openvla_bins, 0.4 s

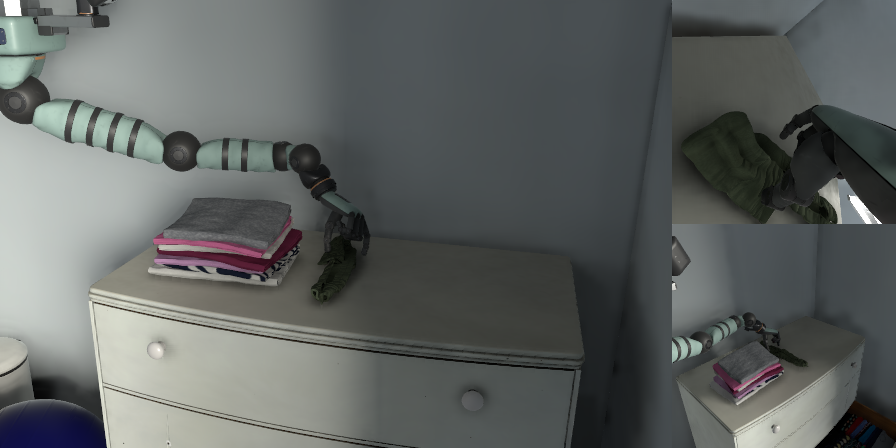R 24 59 1580, -7 100 -2, 97 7 -24, 48, tips 15 3 124, 24 89 125, 5 43 74, -11 41 66, -27 37 60. Base. Camera 1447, 1 -95 -32

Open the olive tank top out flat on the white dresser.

128 110 123 136 130 120 130 128 128 128 128 128 128 128 128 128 128 128 128 128 128 128 128 128 128
